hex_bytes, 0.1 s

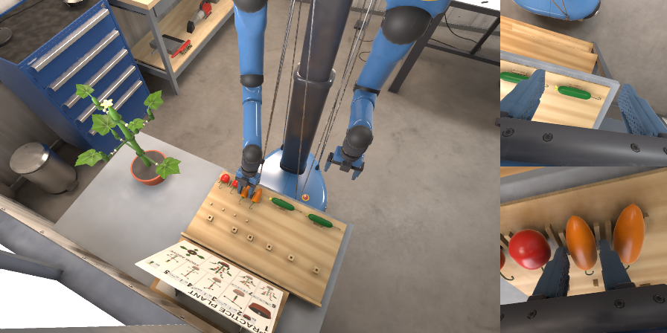R -41 1124 502, -15 94 -30, 89 0 -45, 40. L 326 934 501, 0 100 0, 93 0 -36, 94. Base. Camera 1158, -2 87 49, 100 2 0

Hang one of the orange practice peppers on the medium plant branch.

800800800800800800F93800800800800800800000800800800
